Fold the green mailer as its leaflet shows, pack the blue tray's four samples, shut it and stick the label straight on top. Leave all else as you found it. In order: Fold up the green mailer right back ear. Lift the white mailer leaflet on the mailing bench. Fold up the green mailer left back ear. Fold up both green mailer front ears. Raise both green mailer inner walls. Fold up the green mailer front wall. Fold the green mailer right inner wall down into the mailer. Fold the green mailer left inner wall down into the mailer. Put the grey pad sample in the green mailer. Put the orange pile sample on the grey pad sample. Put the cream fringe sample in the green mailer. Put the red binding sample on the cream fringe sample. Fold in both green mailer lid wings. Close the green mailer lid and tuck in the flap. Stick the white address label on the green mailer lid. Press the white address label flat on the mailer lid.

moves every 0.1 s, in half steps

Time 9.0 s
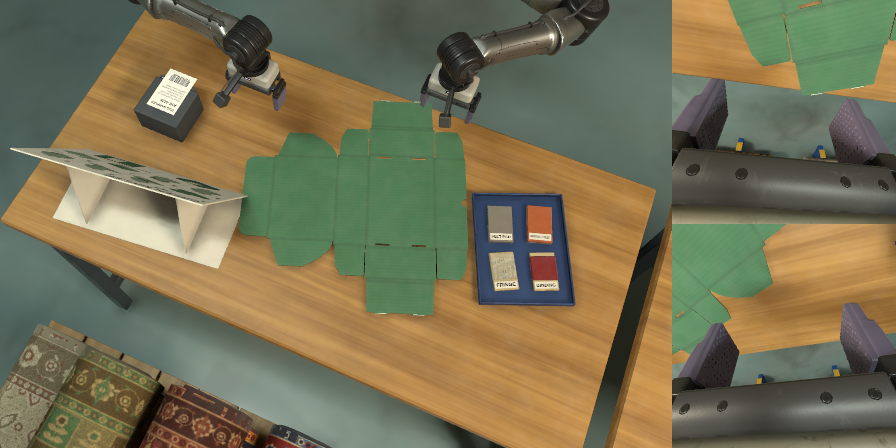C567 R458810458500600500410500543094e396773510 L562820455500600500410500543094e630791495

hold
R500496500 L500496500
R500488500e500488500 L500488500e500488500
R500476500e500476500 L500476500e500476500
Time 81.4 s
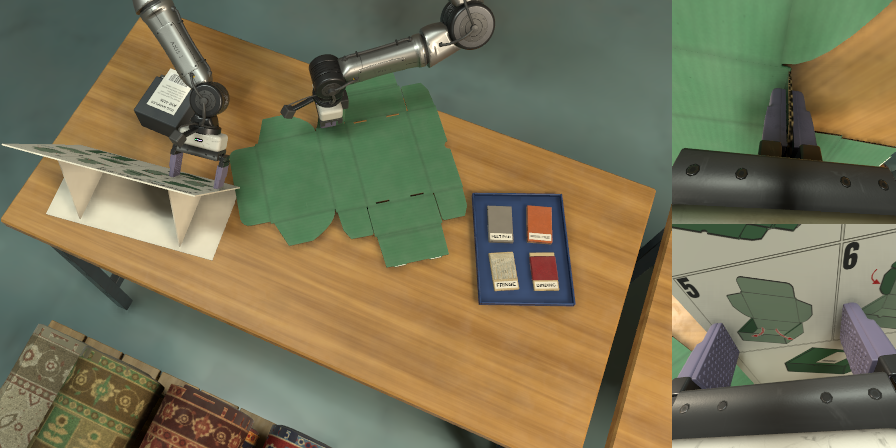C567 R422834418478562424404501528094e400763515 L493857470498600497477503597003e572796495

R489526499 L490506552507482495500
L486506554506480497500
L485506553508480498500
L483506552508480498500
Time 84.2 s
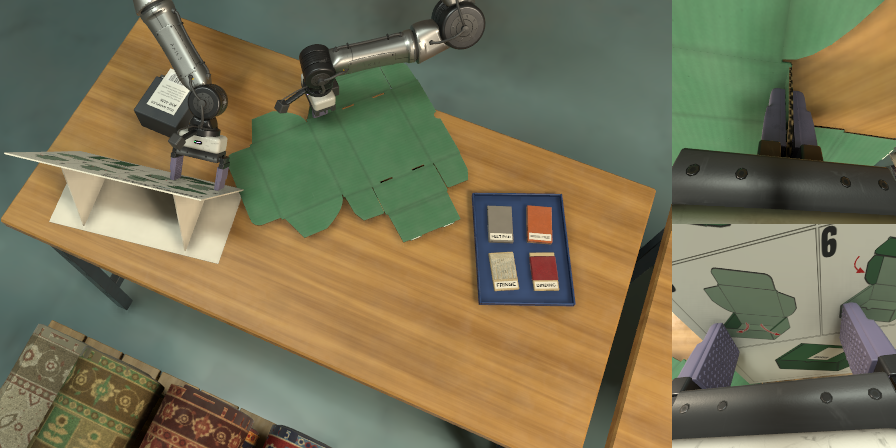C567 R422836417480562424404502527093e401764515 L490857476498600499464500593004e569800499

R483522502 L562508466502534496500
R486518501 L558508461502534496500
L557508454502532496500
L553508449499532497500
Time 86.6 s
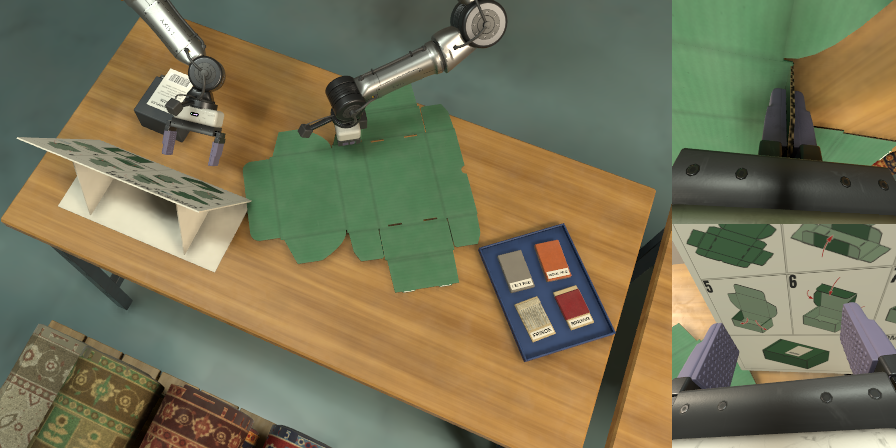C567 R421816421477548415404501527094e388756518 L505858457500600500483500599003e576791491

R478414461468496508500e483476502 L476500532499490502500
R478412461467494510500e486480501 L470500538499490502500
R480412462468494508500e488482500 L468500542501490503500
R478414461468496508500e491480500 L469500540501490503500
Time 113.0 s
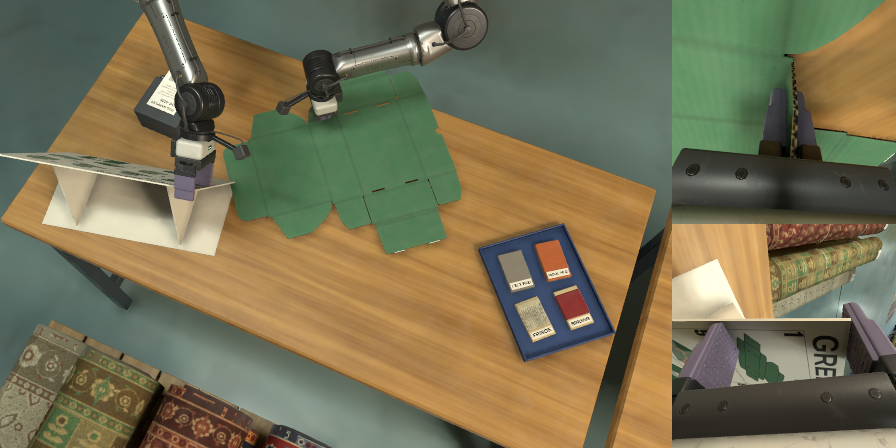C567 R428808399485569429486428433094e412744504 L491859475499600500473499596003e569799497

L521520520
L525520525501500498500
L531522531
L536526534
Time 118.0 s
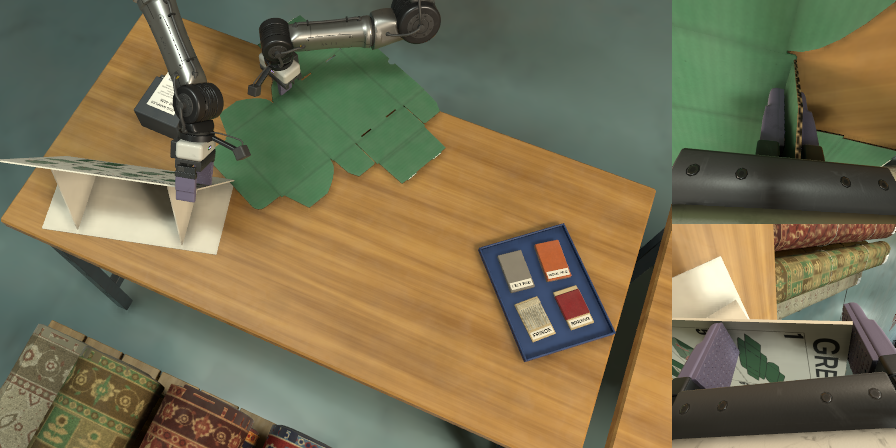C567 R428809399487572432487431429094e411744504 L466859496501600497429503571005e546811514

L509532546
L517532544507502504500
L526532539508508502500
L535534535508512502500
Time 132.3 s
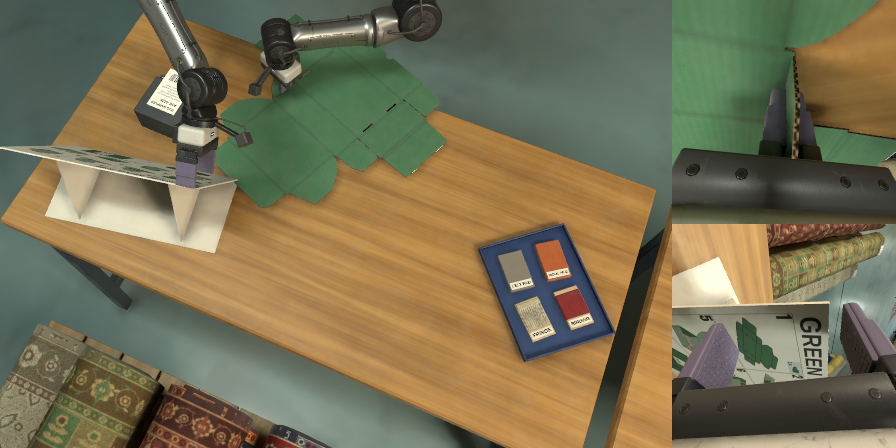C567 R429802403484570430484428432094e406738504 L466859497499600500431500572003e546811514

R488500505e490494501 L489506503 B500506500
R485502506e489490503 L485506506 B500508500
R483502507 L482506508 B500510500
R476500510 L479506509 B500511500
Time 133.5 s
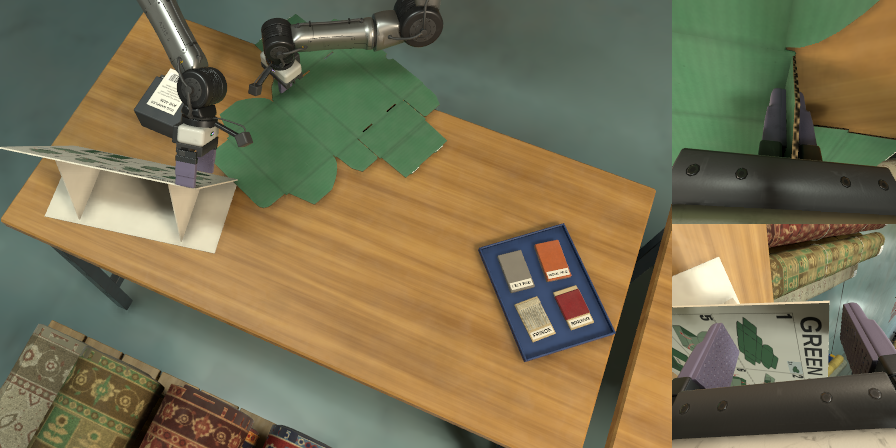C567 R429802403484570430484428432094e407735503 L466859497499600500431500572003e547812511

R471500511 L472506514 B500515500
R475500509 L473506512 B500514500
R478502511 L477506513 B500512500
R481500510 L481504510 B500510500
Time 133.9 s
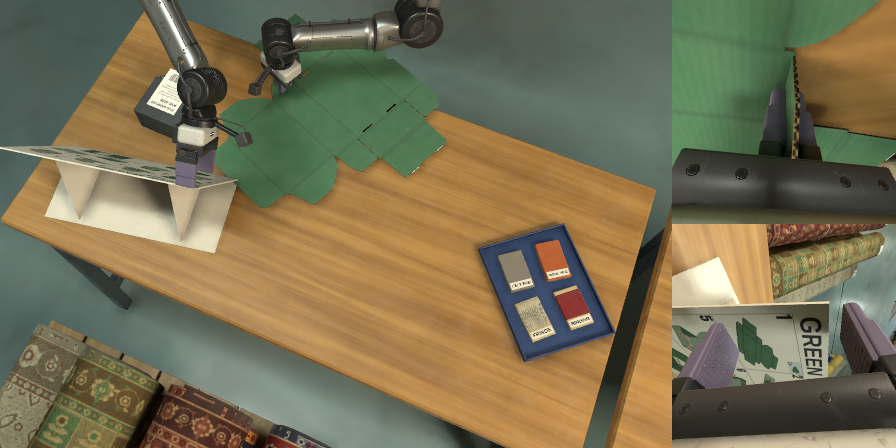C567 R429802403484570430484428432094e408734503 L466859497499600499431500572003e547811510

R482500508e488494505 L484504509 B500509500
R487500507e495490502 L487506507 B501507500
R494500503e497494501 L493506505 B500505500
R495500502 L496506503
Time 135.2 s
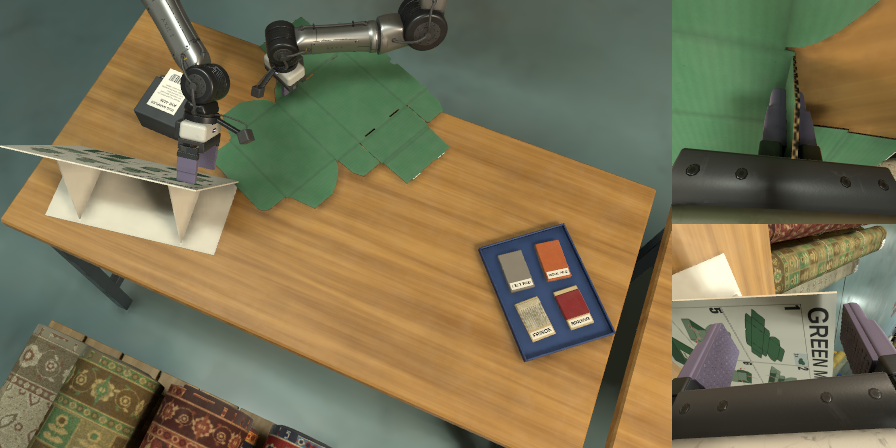C567 R430802405482570431482428433094e407733504 L469859494499600499433500574003e550811508

R500502491500508500500 L528498474500510500500
R500502487500510500500 L530498471500510500500
R501500485500510500500 L531498469500510500500
R503500486500510500500 L532500470500510500500
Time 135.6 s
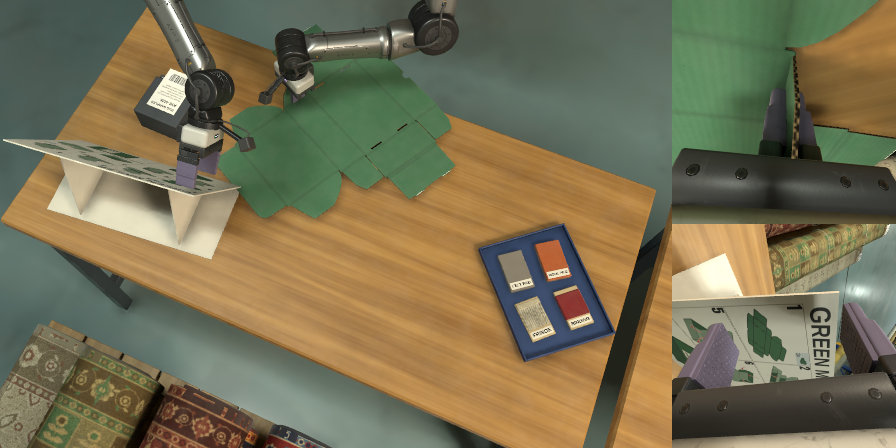C567 R430802403477570432477428434094e411734502 L475858489499600500439500579003e555811504

R500500487500510500500 L532500470500510500500
R502500488500510500500 L532500470500510500500
R505500487500510500500 L533500468498510499500
R504500489500512500500 L533500468498510499500
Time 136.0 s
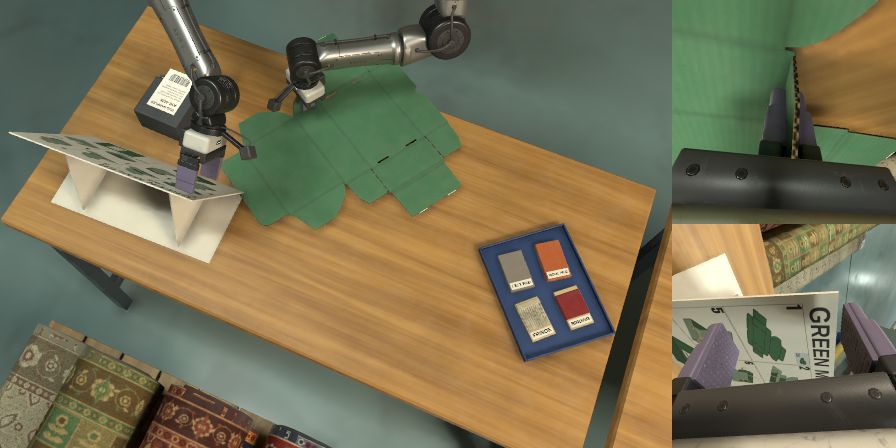C567 R431802400472570434472429436094e415735500 L482858482499600499445500584003e562809500

R504500489500512500500 L532500470500510500500
R501500485500510500500 L532500470500510500500
R502500480500508500500 L531500472500508500500
R499500481500508500500 L528502474500508500500
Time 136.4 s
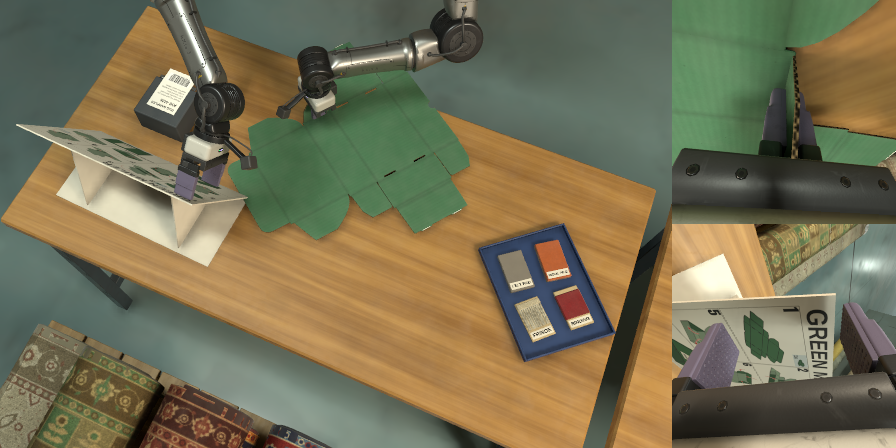C567 R431802397468570436468429438094e420737497 L489858476499600500451500587003e568808496

R500500484500508500500 L522502480500506500500
R496500486 L517502486
R496500486 L509500491498502499500
L505500496
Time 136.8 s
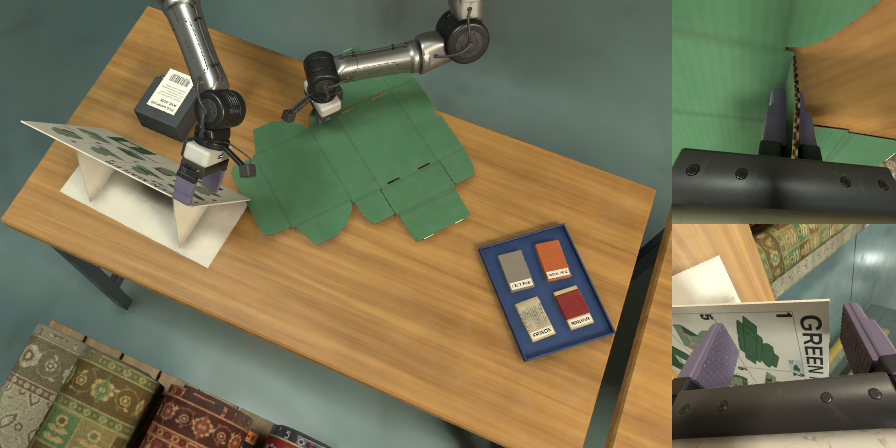C567 R430802394466570437466429439094e425739496 L491859474499600499454500589003e571807495

L501500498500500500500
hold
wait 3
R500498500 L501498498
hold
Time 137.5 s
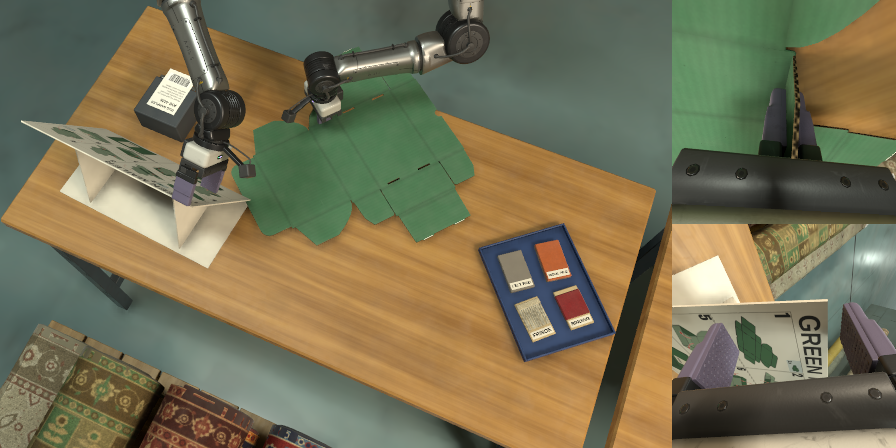C567 R430802394466570437466429439094e425739496 L492859474499600500454500589003e571807494

hold
hold
R496502498
R496506495
R492514493499500502500
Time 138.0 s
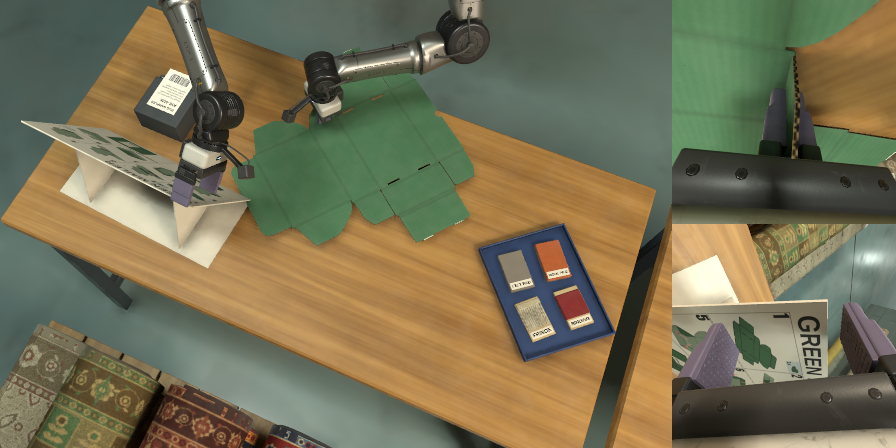C567 R430802393466570437466429439094e426740496 L492859473499600500454500589003e571807494

R489518494
R489520496
R492518498
R498518499
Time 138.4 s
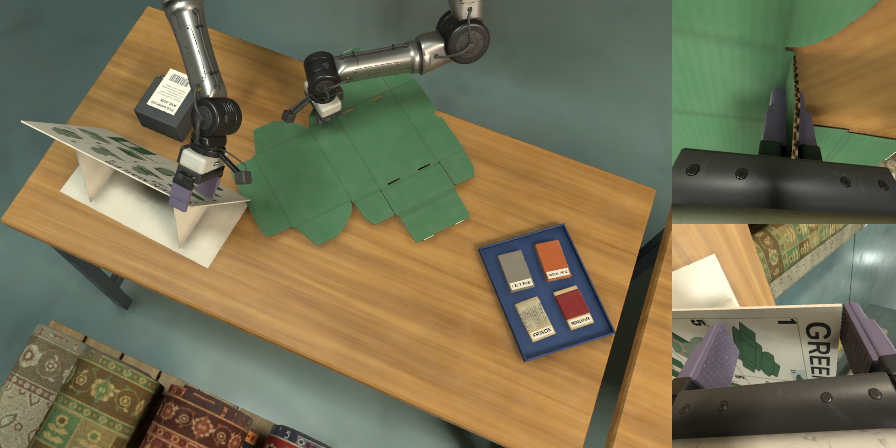C567 R428806392465570437467428439094e428743496 L492859473499600500454500589003e571807494

R502516501500498500500
R502512501
R501510503
hold
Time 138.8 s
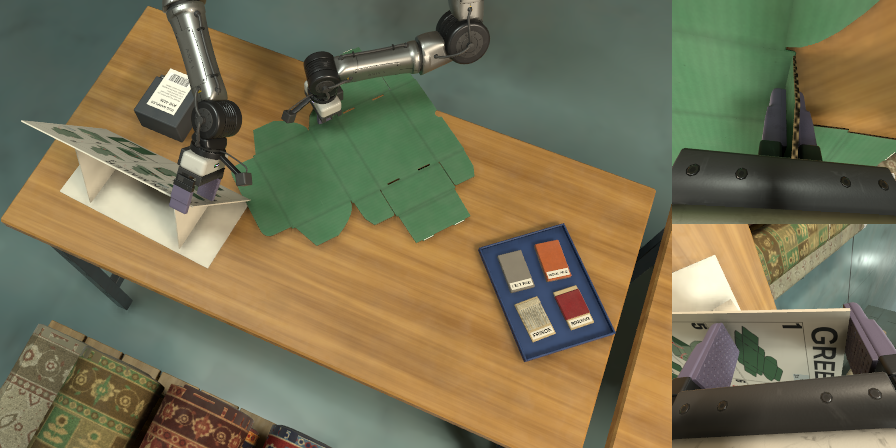C567 R428808392466569436468428439094e429744496 L492859473499600500454500589003e571807494

R503508504
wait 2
R503512504
R503516504
R504522505
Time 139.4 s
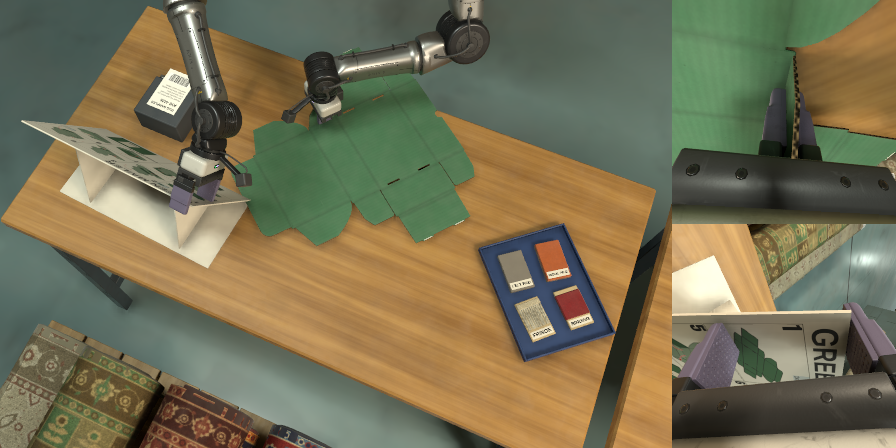C567 R427808392465569436468427439094e429745496 L492859473499600500454500589003e571807494

R503526506
R503532506
R503536506
R503540506
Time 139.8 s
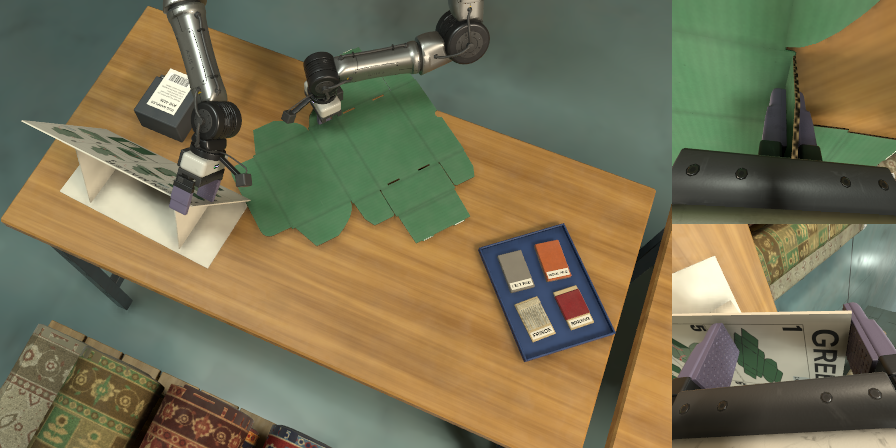C567 R427808392466569436468428439094e429745496 L492859473499600500454500589003e571807494

R503542506
hold
hold
R503542506 L501500503
L503504506
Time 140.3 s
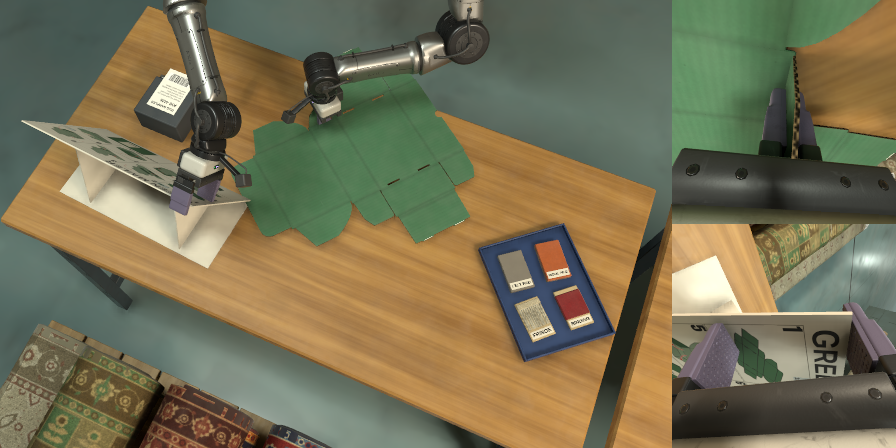C567 R427808392466569437467428439094e429745496 L491859473500600500454500589003e571807495

L508510511500500500500
L512516516
L517518523
L523522529
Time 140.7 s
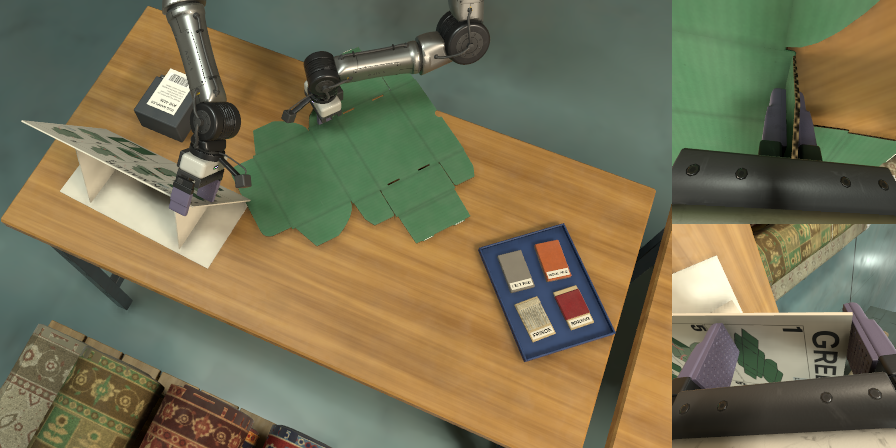C567 R427808391466570437467429438094e429745496 L491859473499600499454501589003e572807495

L526524535
R504544509 L531526540
L533528543
L533530543507502495500
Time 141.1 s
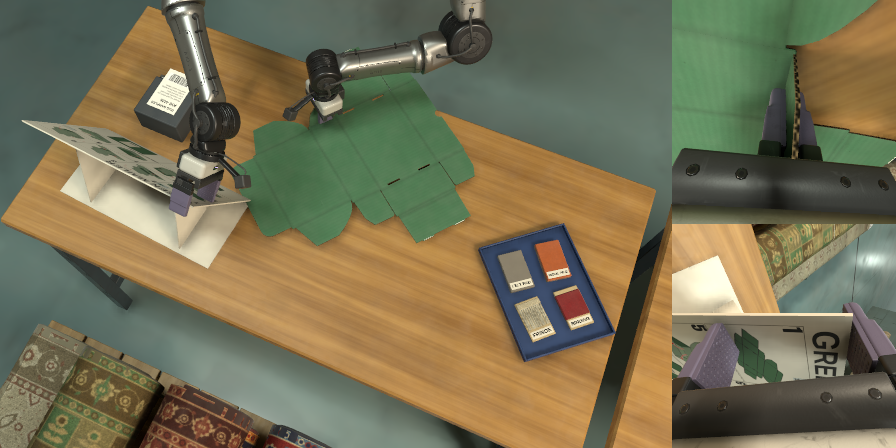C567 R427808391467571438467429437094e429746496 L492858474498600496453502588003e574807496

R503546511
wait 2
L527532542509500496500
L522534546509498496500
R503548511 L518534551509494496500
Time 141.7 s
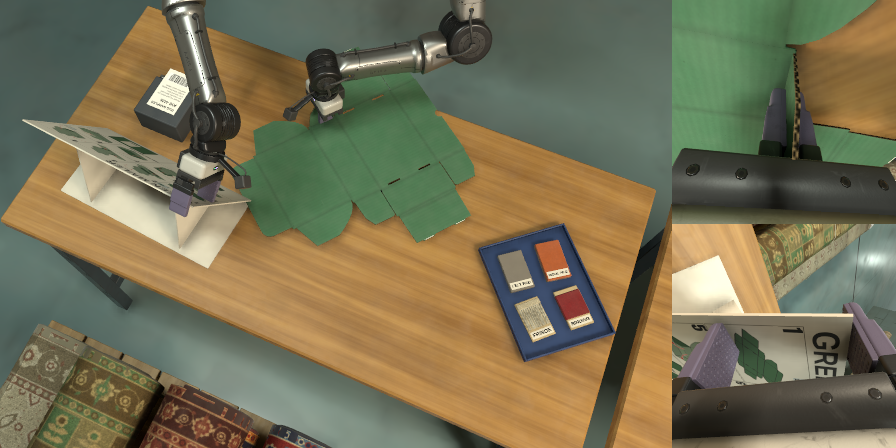C567 R428808391467571438466430437094e429746496 L492858474498600496453503588003e573808496

L511534554508490498500
L506534560510488499500
L500534562512486500500
L499534564512484500500
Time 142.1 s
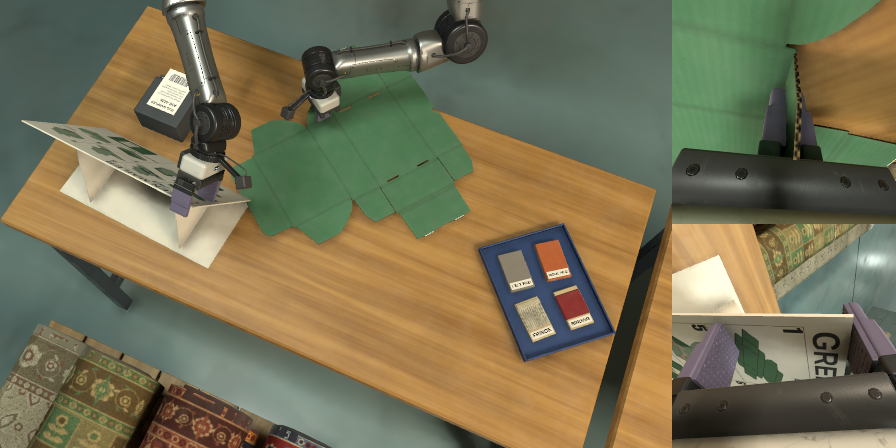C567 R428809391467571438467430437094e429746496 L490859475500600495449504586003e570808498

L497534564511482501500
L494534565511482501500
L493534567511484501500
L490534568511484501500
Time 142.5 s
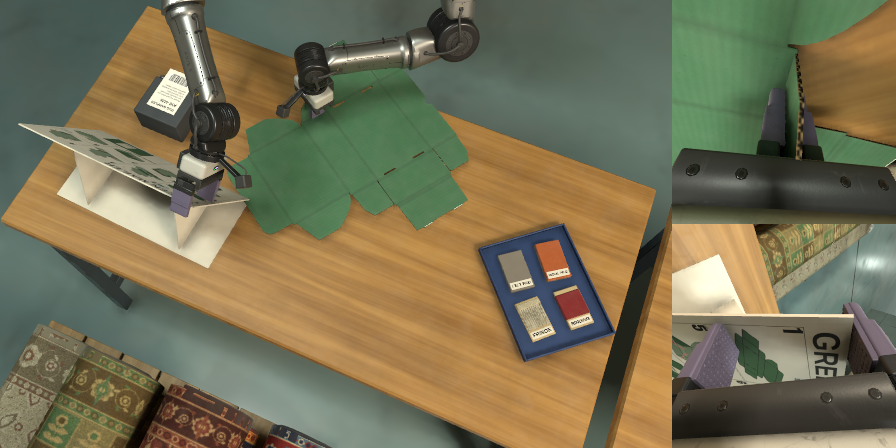C567 R428809391467571438469430436094e429745496 L486859478501600495442504582004e566810500

L490534568511484501500
R503546511 L490534568512484502500
L491534566512484502500
L490534565512486502500
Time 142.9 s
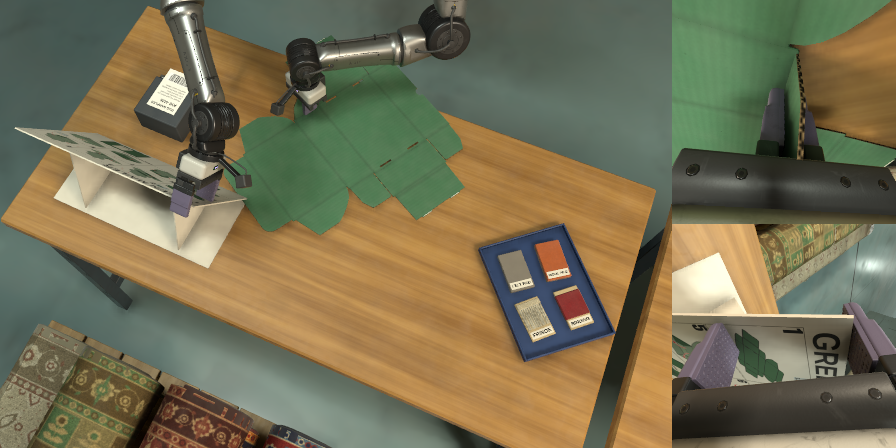C567 R427809391468572438470430435094e429745496 L481859481501600495436504577005e562811503

L490532563511486501500
R504546509 L491532561510486503500
L491532561510488503500
L495532559511488504500
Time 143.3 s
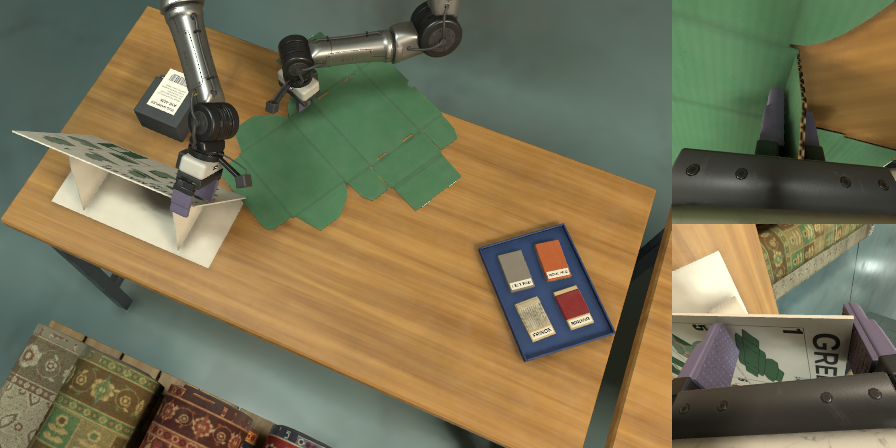C567 R427809391468572439471431434094e429745496 L477859483501600495431504573006e557811505

L496532557511490504500
L502532556510492503500
L505532553
L508532552510494503500
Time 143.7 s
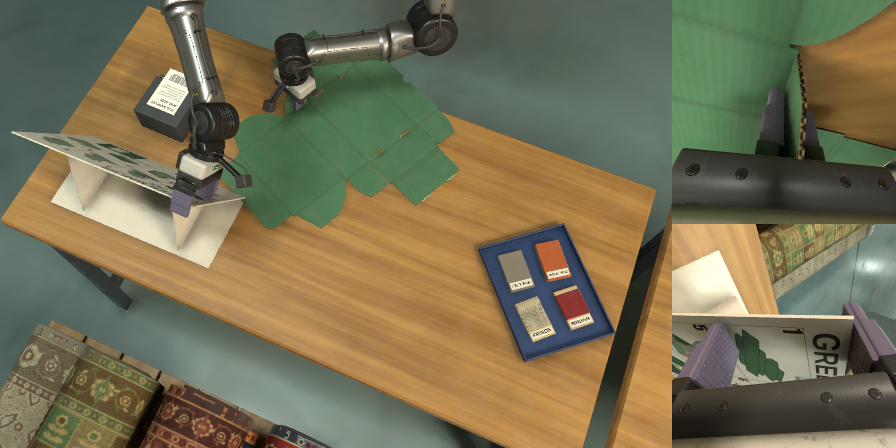C567 R427809391468572439471431434094e429745496 L475859484501600495429504571006e555811506

hold
R504548509 L509532550
hold
hold
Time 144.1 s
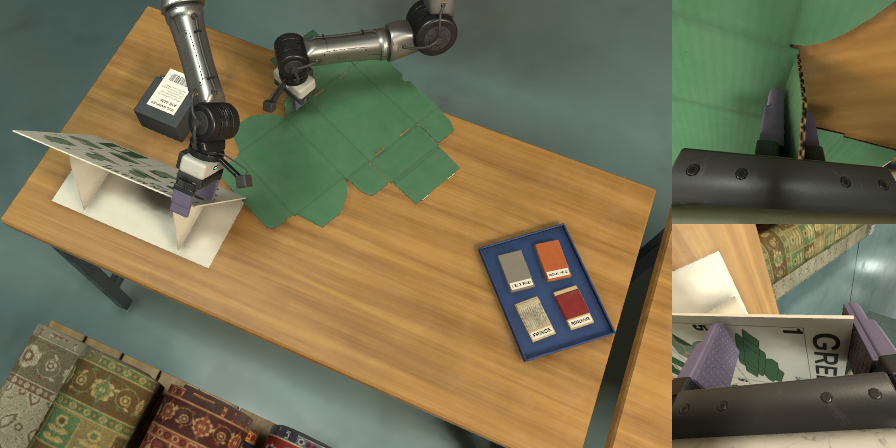C567 R428809391468572439471431434094e429745496 L475859484501600496429504570006e555811506

hold
hold
hold
hold
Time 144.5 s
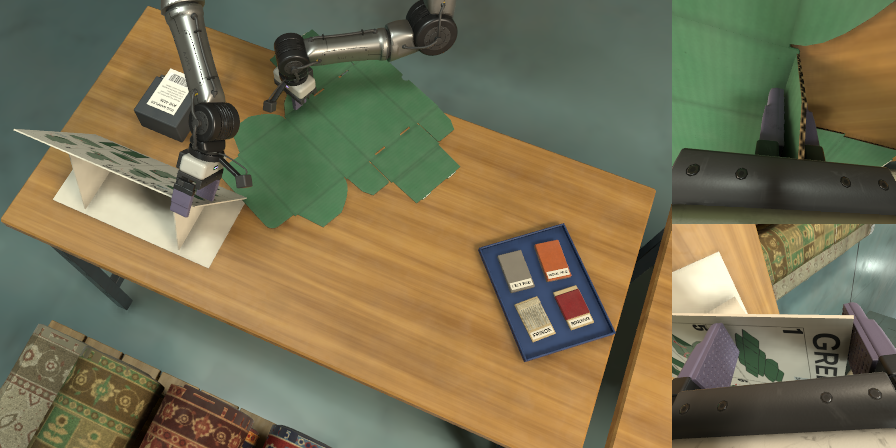C567 R428809391468572438470431435094e429745496 L475859484501600496428504570006e555811506

hold
hold
hold
hold
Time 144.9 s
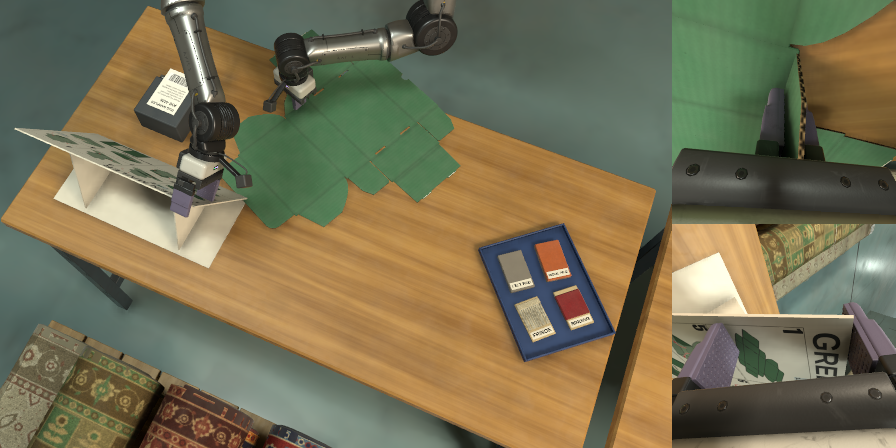C567 R428809391468572438470430435094e429745496 L475859485501600496428504570005e555811506

hold
hold
hold
hold
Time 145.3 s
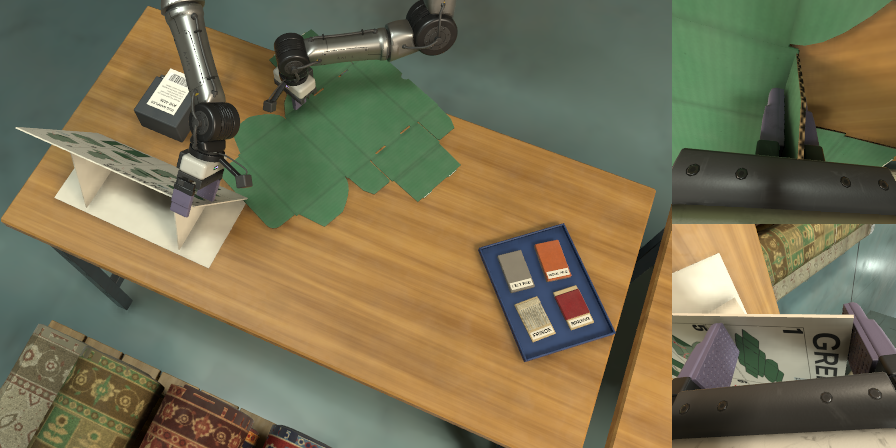C567 R428809391468572438470430435094e429745496 L475859485501600496428504570005e555811506

hold
hold
hold
hold
hold
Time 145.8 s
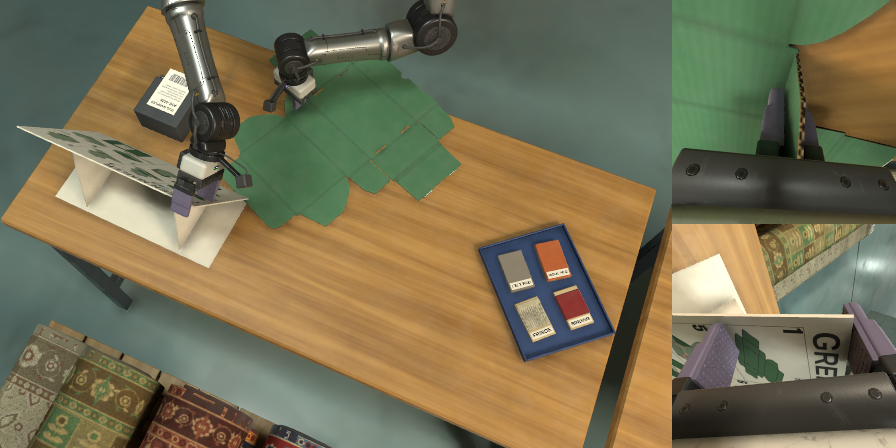C567 R428809391468572438469430435094e429745496 L475859485501600496428504570005e555811506

hold
hold
hold
hold
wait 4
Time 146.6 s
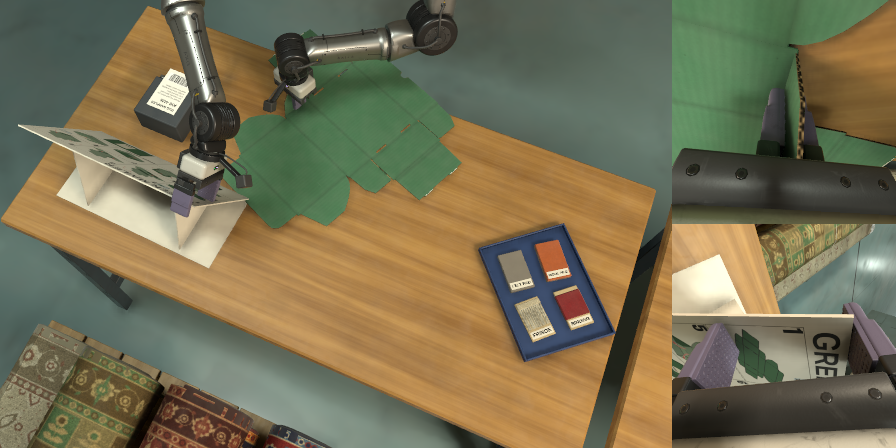C567 R428809391468572438468430436094e429745496 L475859485501600496428504570005e555811506

hold
hold
hold
hold
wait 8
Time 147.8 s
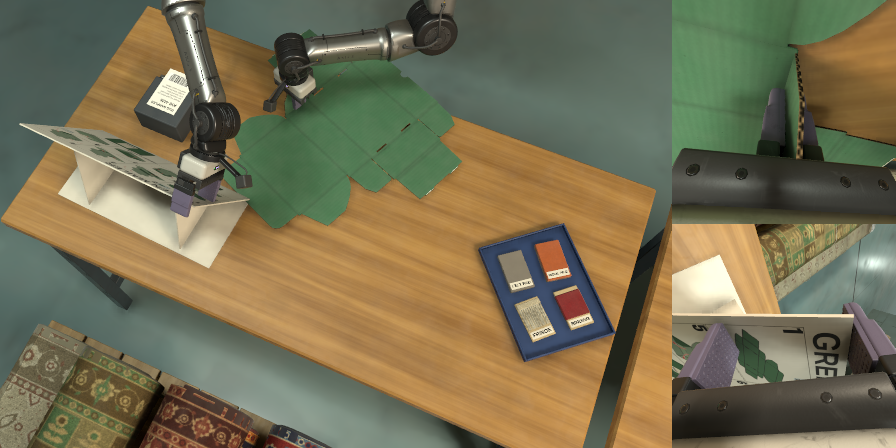C567 R428809391468572438468430436094e429745496 L475859485501600496428504570004e555811506

hold
hold
hold
hold
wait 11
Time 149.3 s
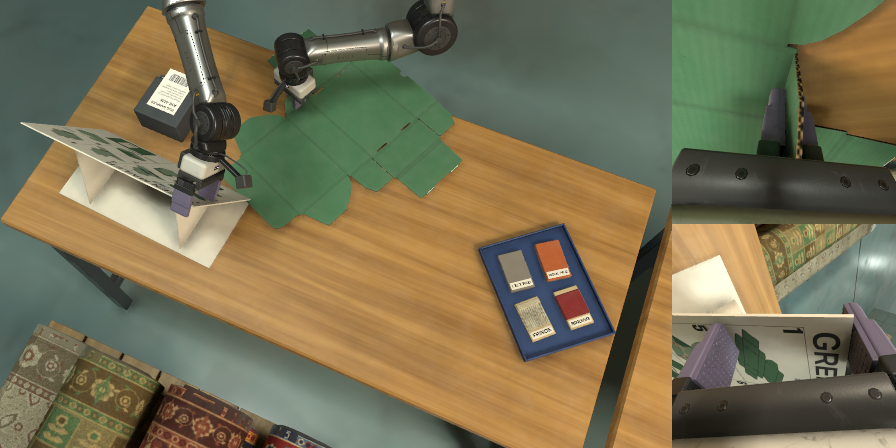C567 R428809391468572438467430436094e429745496 L475859485501600496428503570004e555811506

hold
hold
hold
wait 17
L508534548
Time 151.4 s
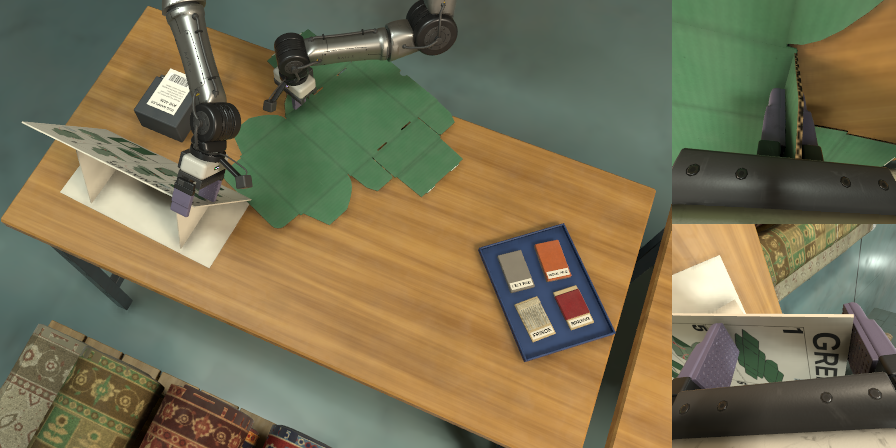C567 R428809391468572438466430436094e429745496 L475859485501600496428503570004e555811506

L508534548508496502500
L507534549
L505532549510494503500
L504532550
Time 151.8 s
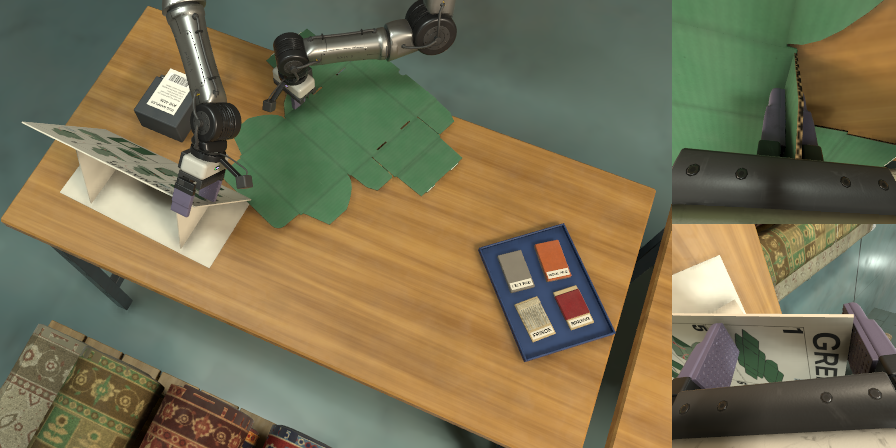C567 R428809391468572438467430436094e429745496 L474859485501600496428503569004e555811506

L507534549510492503500
L508534548
L507534549
L505534549508494502500
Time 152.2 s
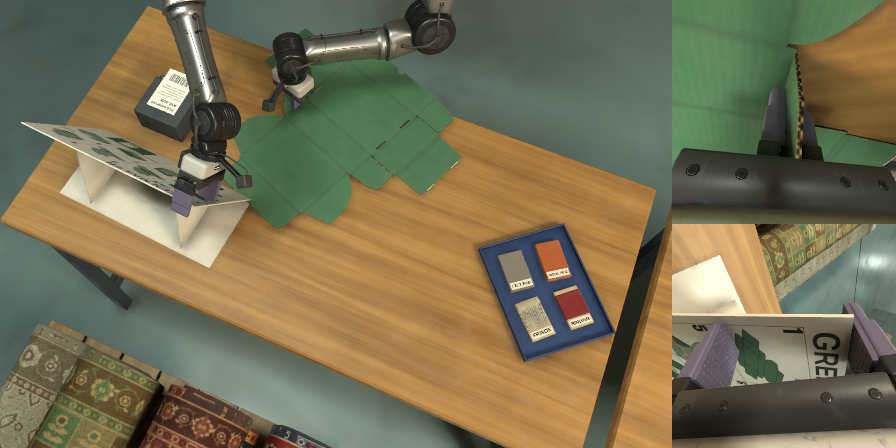C567 R428809391468572438467430436094e429745496 L474859485501600496427503568004e554811507

L504534550
L504534550508492502500
hold
L507536549
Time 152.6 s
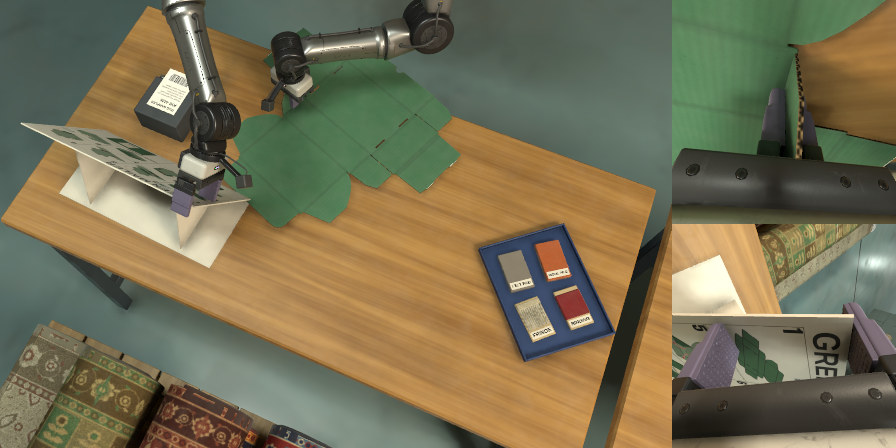C567 R428809391468572438467430436094e429745496 L473859486501600496426504567004e553811507

L505536549510494503500
L504534550
L502534551
L502534551509492505500
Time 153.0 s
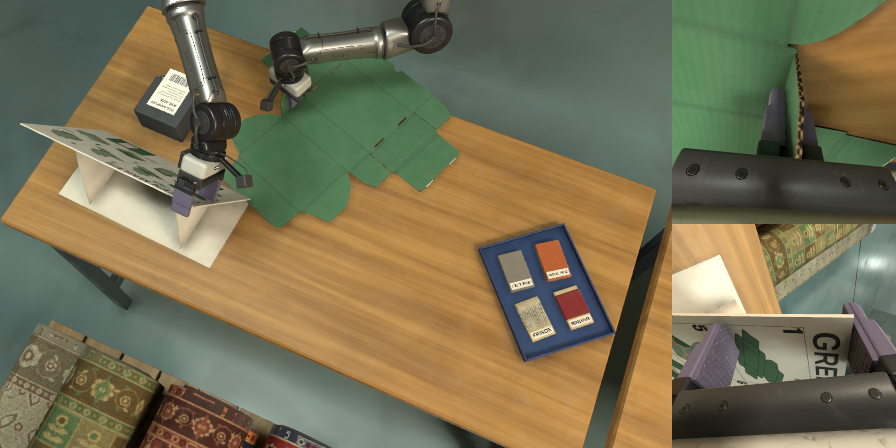C567 R428809391468572438468430436094e429745496 L472859486501600496425503567004e552811508

L505534549508494502500
L507534549508494502500
L504534550
L502534551510492503500
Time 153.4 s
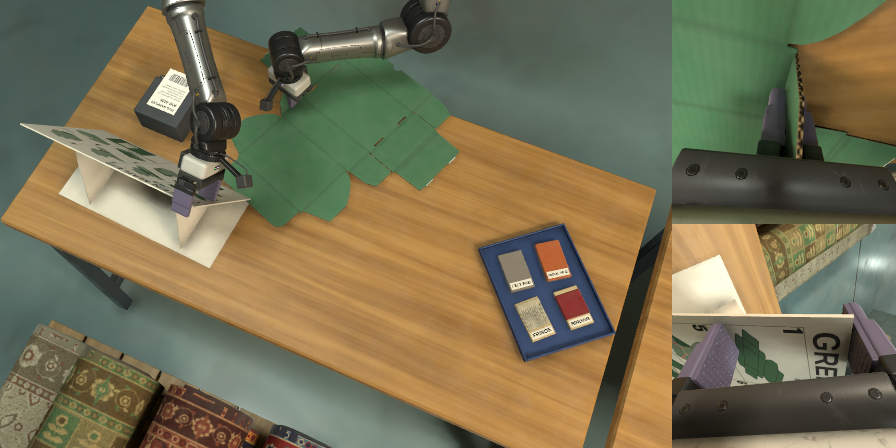C567 R428809391468572438468431436094e429745496 L472859486501600496425503566004e552811508

L502534551
L504534550
L507534549508494502500
L504534550508492502500
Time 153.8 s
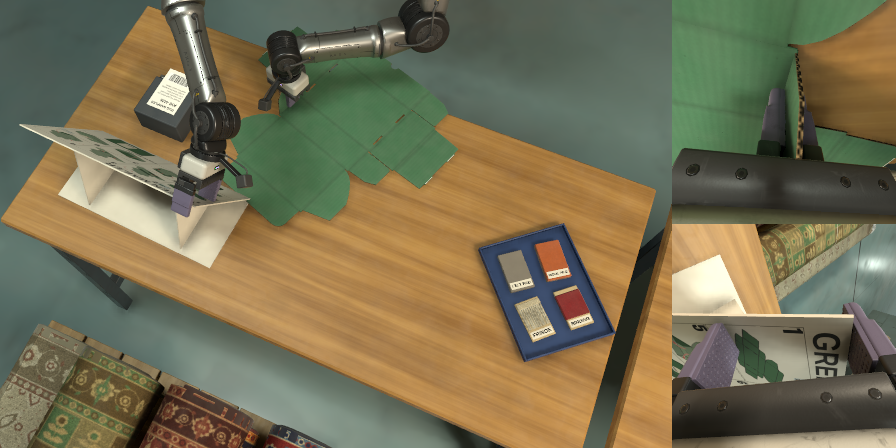C567 R428809391468572438468431436094e429745496 L471859487502600496424504565004e551811508

R497548510492506502500 L502534551
L502534551
L504534550509494505500
L502534551509492505500
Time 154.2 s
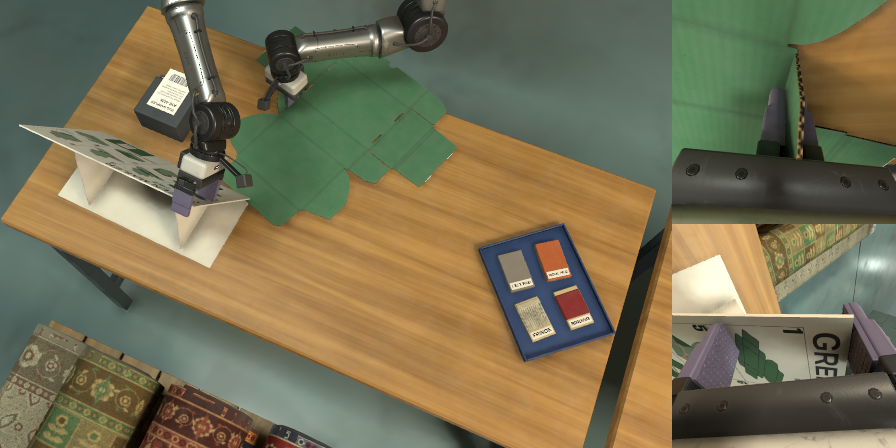C567 R428809391468572438468431436094e428745496 L470859487501600496423503564005e550811509

L499534552
hold
L504534550508494502500
L503534549
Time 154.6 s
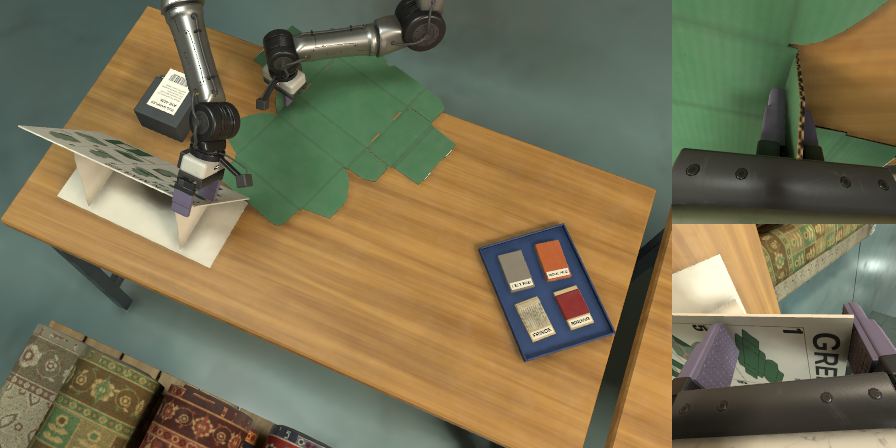C567 R428809391468572438468431435094e428745496 L469859487502600496422504563005e549811509

L502534551510492503500
L499534552509492505500
L502532551
L502534551
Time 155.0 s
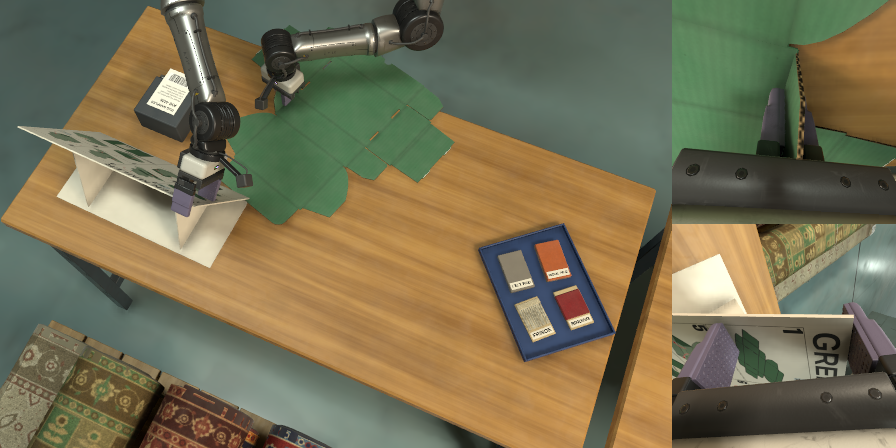C567 R428809391469572438469431435094e428745496 L468859488502600496421504561005e547811510

L499534552509492505500
L499532552
L503532549
L503532549508494502500
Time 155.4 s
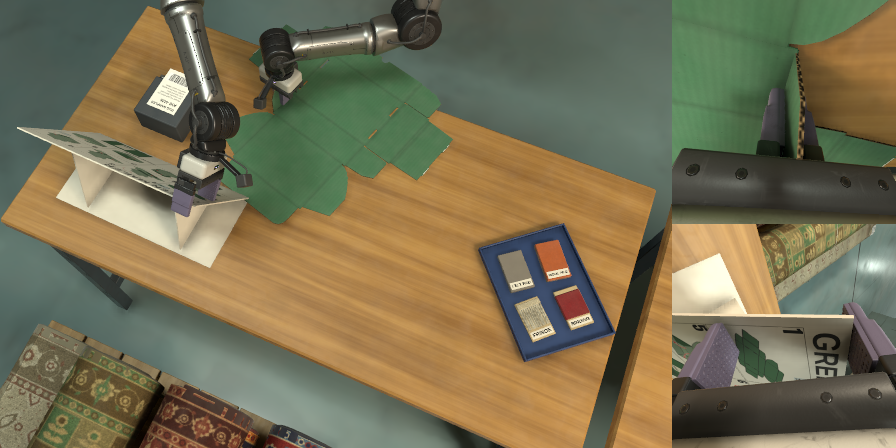C567 R428809392469572438469431435094e428745496 L467859488501600496420503560005e546811510

L502534551508492502500
L499532552
L503532549
L502532551509492505500
